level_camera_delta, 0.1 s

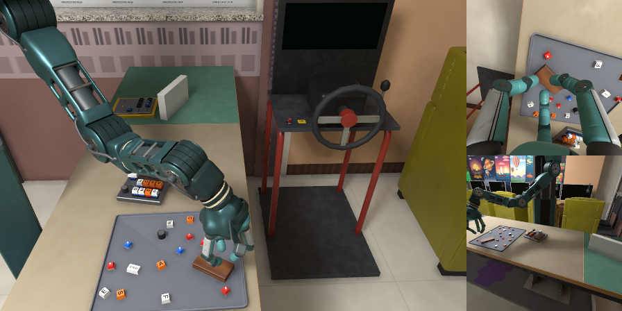R -14 604 481, 0 100 0, -98 -1 20, 23, tips 0 -20 152, 17 10 152, -17 10 153. Base. Camera 1495, 0 58 81, 100 -1 0

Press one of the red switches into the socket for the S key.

R495521466499506499501t500500500i500500501m500500500 B500500500
